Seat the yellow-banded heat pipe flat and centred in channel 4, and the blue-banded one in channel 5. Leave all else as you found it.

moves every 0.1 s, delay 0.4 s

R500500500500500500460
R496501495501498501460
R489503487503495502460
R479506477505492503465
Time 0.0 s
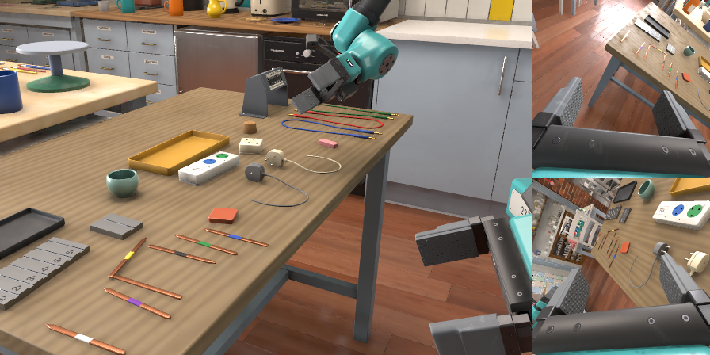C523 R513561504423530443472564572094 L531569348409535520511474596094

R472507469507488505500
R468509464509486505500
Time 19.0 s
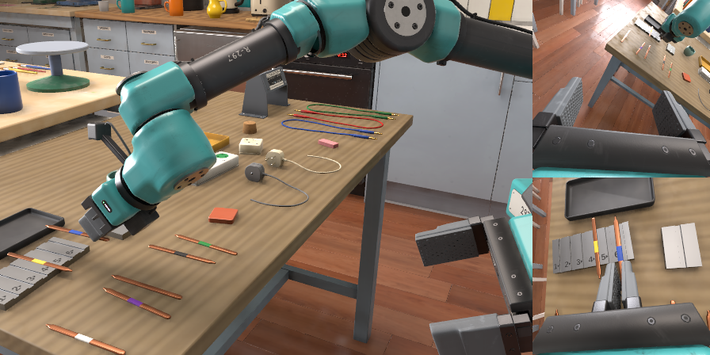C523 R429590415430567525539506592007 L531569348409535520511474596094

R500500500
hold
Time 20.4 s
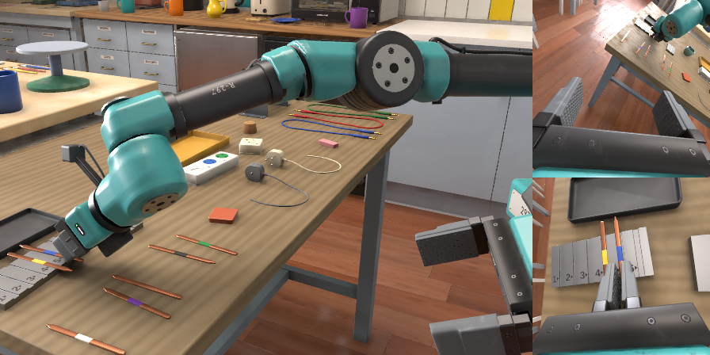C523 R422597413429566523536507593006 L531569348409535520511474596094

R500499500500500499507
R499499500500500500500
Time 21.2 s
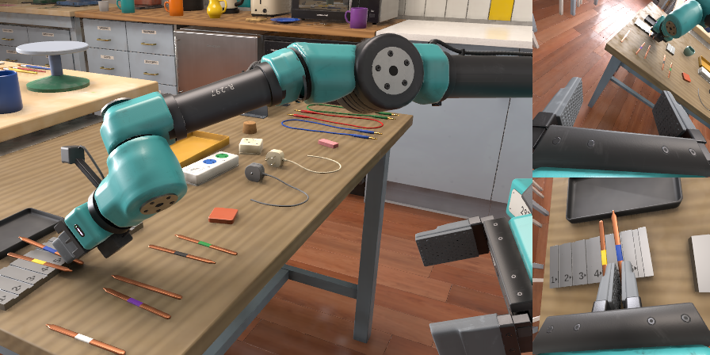C523 R422597413429567523536507593008 L531569348409535520511474596094

R498494500501498500487
R493494502502495499500
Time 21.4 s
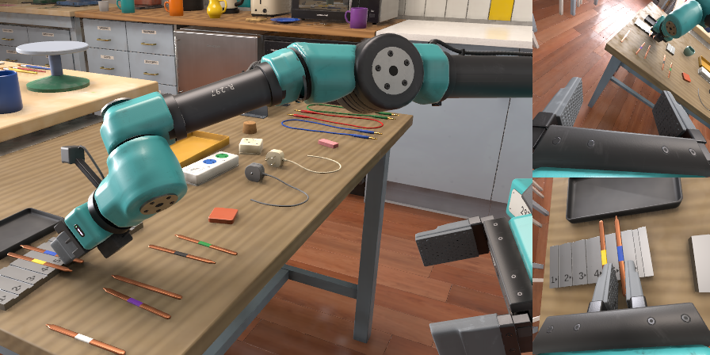C523 R422597413429567523536507593014 L531569348409535520511474596094

R489499503503492499500
R489501503504490499500
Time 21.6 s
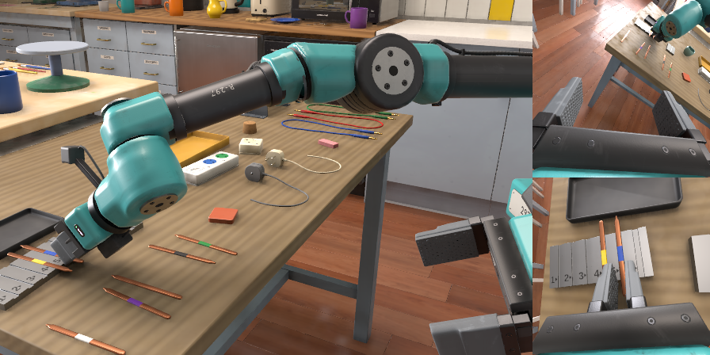C523 R422597413429567523536507593014 L531569348409535520511474596094

R492502501504491499500
R496503500502495500500
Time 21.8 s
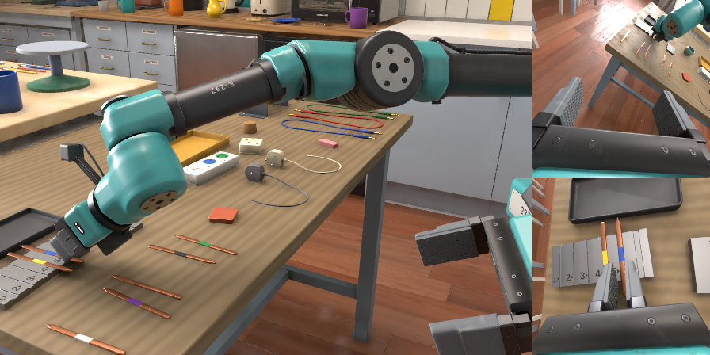C523 R421596413429567522535506593009 L531568348409535520511474596094

R499504500
R500503500500499500500
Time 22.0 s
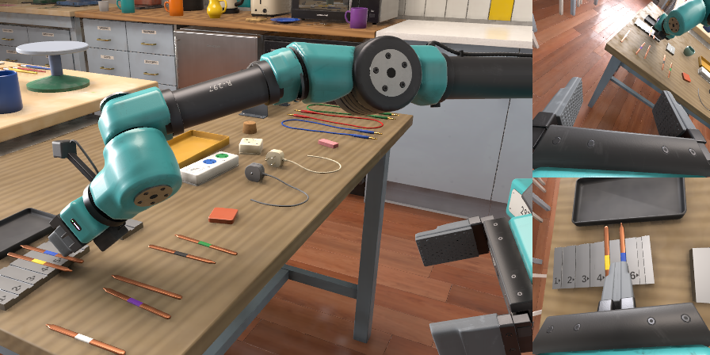C523 R419596414428567520530504595000 L531568348409535520511474596094

hold
hold
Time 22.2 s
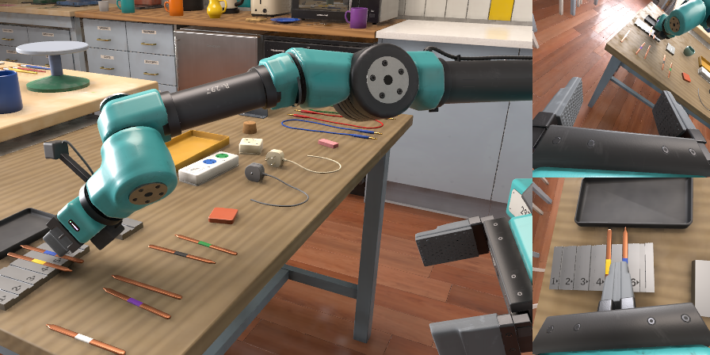C523 R417596414428567517523500597000 L531569348409535520511474596094

hold
R501493500
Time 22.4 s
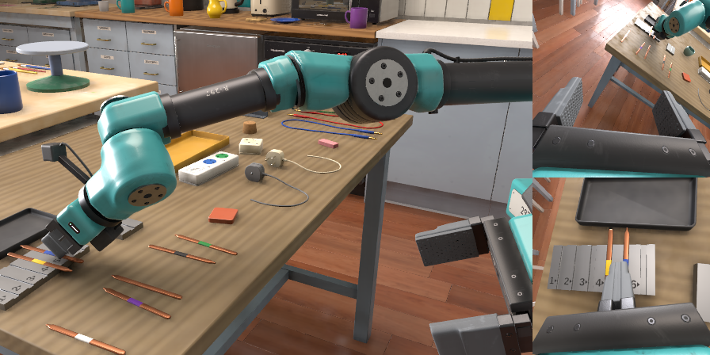C523 R417597414427567516521500598000 L531568348409535520511474596094

R502482500500501500540
R506469498500500500540
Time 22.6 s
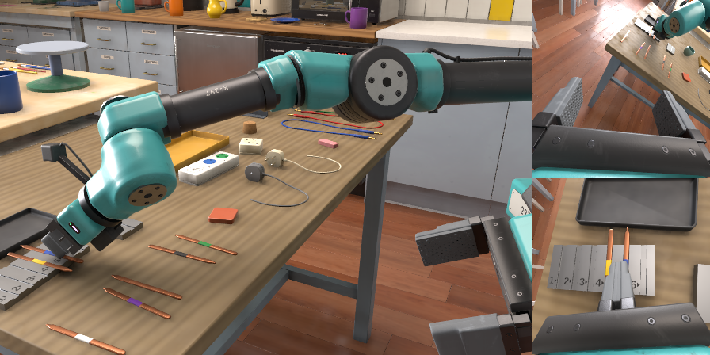C523 R417597414427567515521500598000 L531568348409535520511474596094

R510464496500500500540
R512464495500500500540
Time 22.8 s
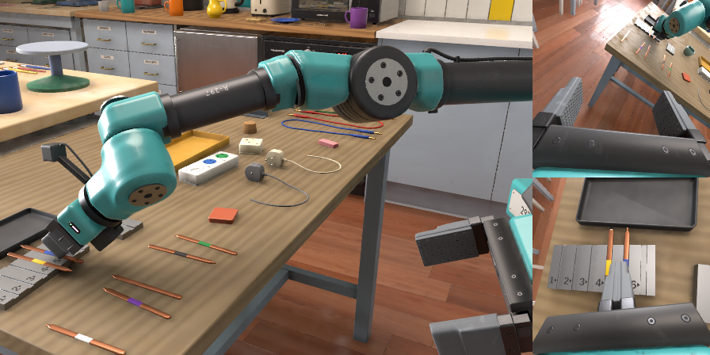C523 R417597414427567515521500598000 L531569348409535520511474596094

R513471495500500499540
R510479496500500499540
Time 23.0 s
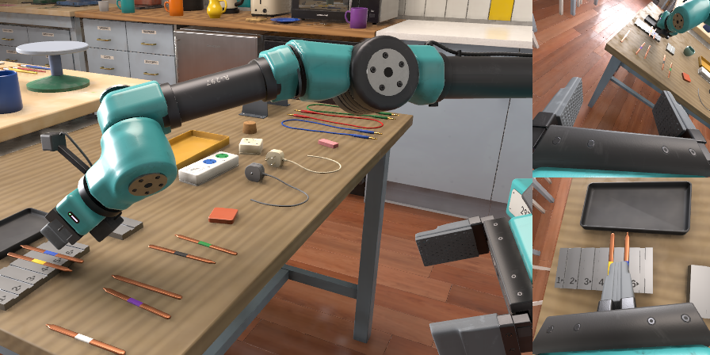C523 R418592414427567516521500598003 L531569348409535520511474596094

R507487497500500500540
R503496499500500500540
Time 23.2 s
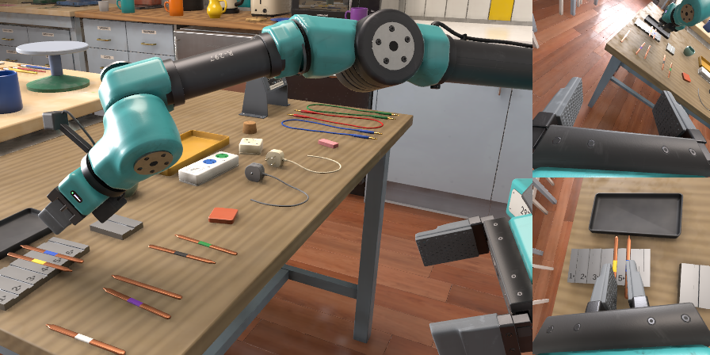C523 R420583413427566516521500598021 L531569348409535520511474596094

R501497500500500500540
R500500500500500500533
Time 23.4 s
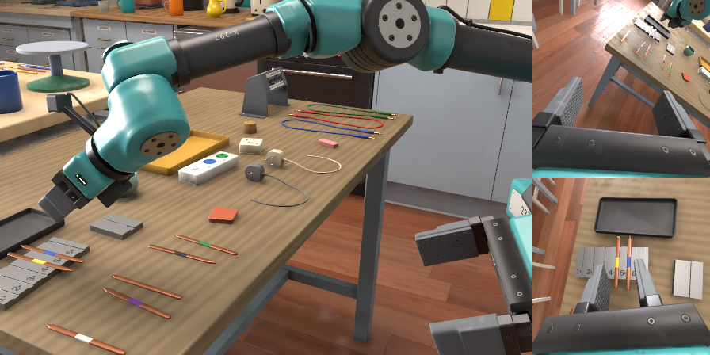C523 R423577412427567516521500598039 L531569348409535520511474596094

R500500500
hold
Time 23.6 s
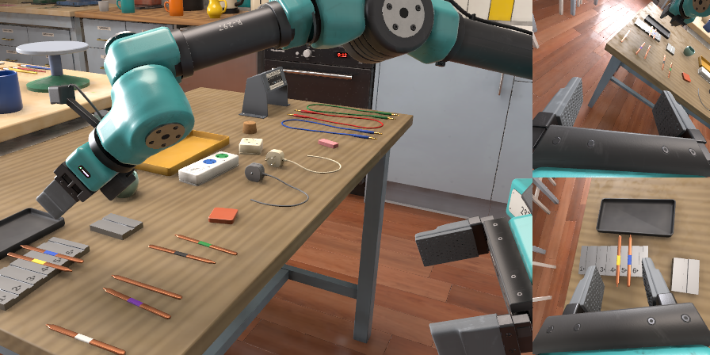C523 R424575411427567516521500598057 L531568348409535520511474596094

hold
hold
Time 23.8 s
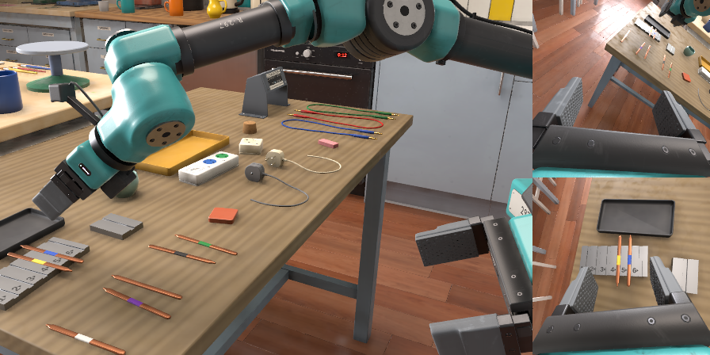C523 R424575411427567516521500598075 L531568348409535520511474596094

hold
hold
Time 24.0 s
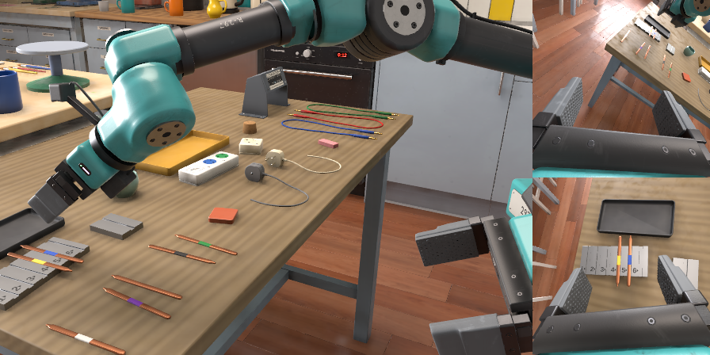C523 R424575411427567515521500598093 L531568348409535520511474596094

hold
hold
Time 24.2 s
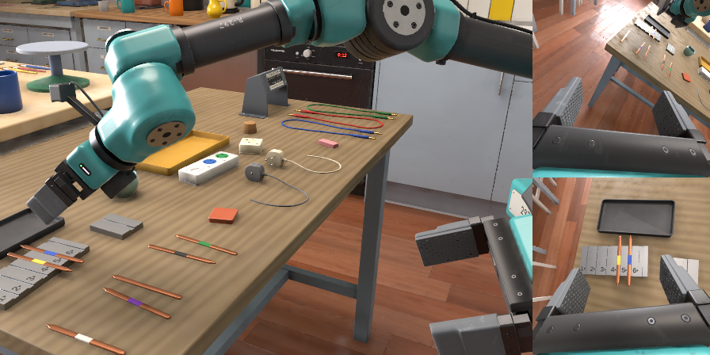C523 R424575411427567516521500598094 L531569348409535520511474596094

hold
hold
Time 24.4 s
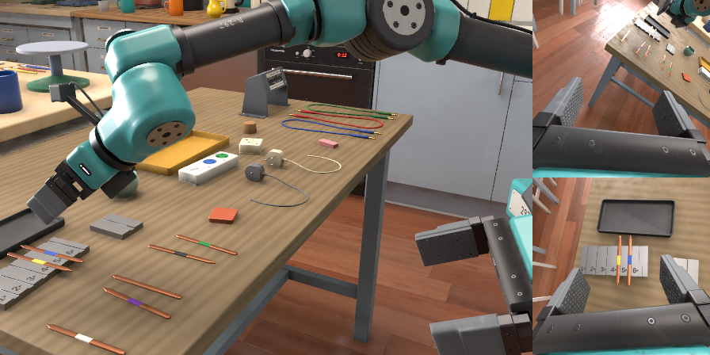C523 R424575411427567516521500598094 L531569348409535520511474596094

hold
hold
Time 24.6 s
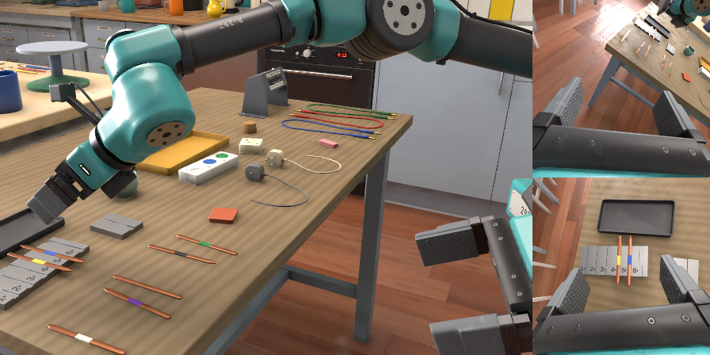C523 R424575411427567516521500598094 L531569348409535520511474596094

hold
